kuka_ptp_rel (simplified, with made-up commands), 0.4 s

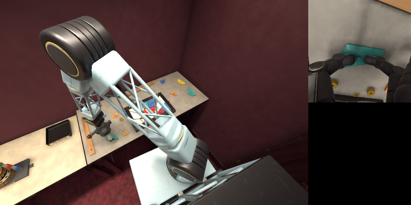R joints -39 39 2 123 -7 17 28, 469 350 861, 3 1 -100, 94 34 3, 18, tips 0 -22 157, 30 125 157, 0 20 160, -30 125 157. Torso joints 560. Base. Head -24 52. Camera 9 173 1705, 57 -25 -79, -40 -92 0

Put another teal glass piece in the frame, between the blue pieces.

PTP_REL {A1 0.16, A2 0.00, A3 0.02, A4 0.01, A5 -0.03, A6 -0.01, A7 -0.11}
GRIP(6.5)
SET_thumb({thumb_x 0.0, thumb_y 3.4, thumb_z 0.6})
SET_middle({middle_x 0.0, middle_y -6.6, middle_z 0.0})
